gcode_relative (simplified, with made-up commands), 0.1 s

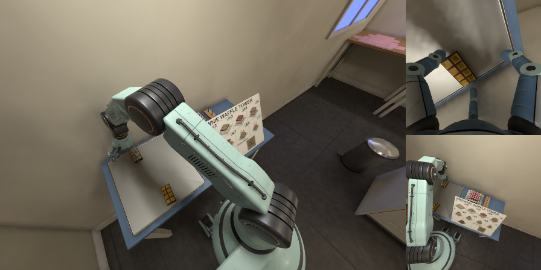R 553 281 57, 0 23 -97, 86 49 11, 111, tips 0 -63 146, 55 32 146, -54 32 147. Base. Camera 31 166 700, 48 -36 -80, -60 -80 0

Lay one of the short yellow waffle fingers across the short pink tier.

G91 G1 X0.6 Y-0.4 Z-4.6 A0.0 B0.0 C0.0 S111.2
